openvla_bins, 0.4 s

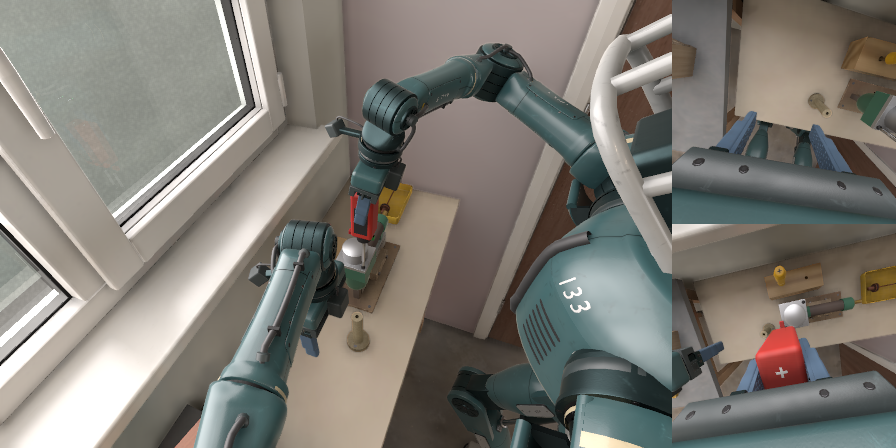R 53 -28 689, -11 65 76, 37 -68 63, 42. L -21 173 639, 7 70 71, 39 -67 63, 74. Base. Camera 817, -7 -70 -71

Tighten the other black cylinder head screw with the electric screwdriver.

128 128 128 128 128 128 74 128 128 128 128 128 128 172 128 128 128
